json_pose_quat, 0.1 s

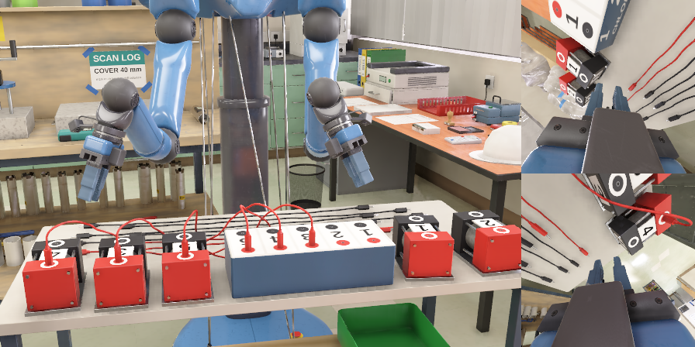R 592 -421 1003, 21 -35 -91, 89 -31 33, 22. L 577 193 996, 39 34 -86, -87 -18 -47, 22. Base. Camera 1793 -228 1399, -95 14 -29, 15 99 -1
{"right": {"position": [0.592, -0.421, 1.003], "rotation": [0.210, 0.809, 0.549, -0.010], "gripper": 0.022}, "left": {"position": [0.577, 0.193, 0.996], "rotation": [0.263, -0.767, 0.583, -0.055], "gripper": 0.022}, "base": [0.000, 0.000, 0.000]}

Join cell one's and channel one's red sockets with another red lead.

{"right": {"position": [0.574, -0.427, 0.989], "rotation": [0.230, 0.783, 0.574, -0.071]}, "left": {"position": [0.562, 0.208, 0.982], "rotation": [0.291, -0.739, 0.608, 0.008]}}
